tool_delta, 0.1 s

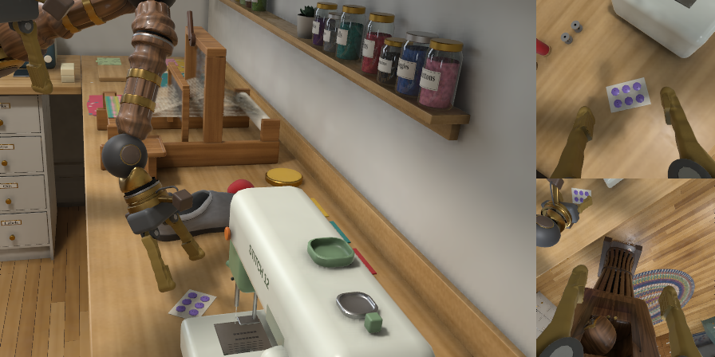R -311 210 717, 0 100 0, -48 0 -88, 100. L -107 535 858, 47 87 -17, -34 0 -94, 93. Camera 605, 3 39 92, 100 -8 0

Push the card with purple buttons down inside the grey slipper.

R500500500500500500500 L496499508
